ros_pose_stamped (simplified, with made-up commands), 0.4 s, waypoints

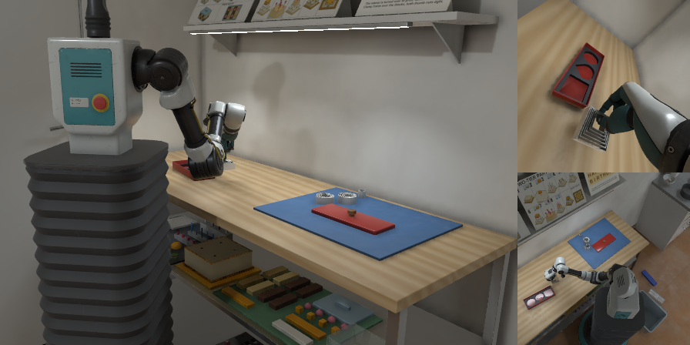R 524 -251 78, 0 0 -100, 88 47 0, 0, tips 15 39 124, 16 56 125, 7 45 63, -10 43 56, -22 42 51. Base. Camera -1308 -559 500, 97 9 -25, 9 -100 1
pose: {position: {x: 0.5243, y: -0.2506, z: 0.0784}, orientation: {x: 0.514, y: 0.858, z: -0.001, w: 0.001}}
gripper: {position: 0.0000}
thumb: {thumb_x: 0.0155, thumb_y: 0.0393, thumb_z: 0.1238}
index: {index_x: 0.0161, index_y: 0.0562, index_z: 0.1249}
middle: {middle_x: 0.0069, middle_y: 0.0454, middle_z: 0.0627}
ring: {ring_x: -0.0099, ring_y: 0.0429, ring_z: 0.0557}
little: {little_x: -0.0218, little_y: 0.0416, little_z: 0.0506}
base: {forward: 0.0000, left: 0.0000, turn_left: 0.000}

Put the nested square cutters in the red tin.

pose: {position: {x: 0.5594, y: -0.1469, z: 0.0785}, orientation: {x: 0.463, y: 0.887, z: -0.001, w: 0.000}}
gripper: {position: 0.0002}
thumb: {thumb_x: 0.0170, thumb_y: 0.0503, thumb_z: 0.1198}
index: {index_x: 0.0179, index_y: 0.0452, index_z: 0.1208}
middle: {middle_x: 0.0068, middle_y: 0.0445, middle_z: 0.0632}
ring: {ring_x: -0.0100, ring_y: 0.0432, ring_z: 0.0556}
little: {little_x: -0.0214, little_y: 0.0416, little_z: 0.0505}
base: {forward: -0.0001, left: 0.0000, turn_left: 0.000}
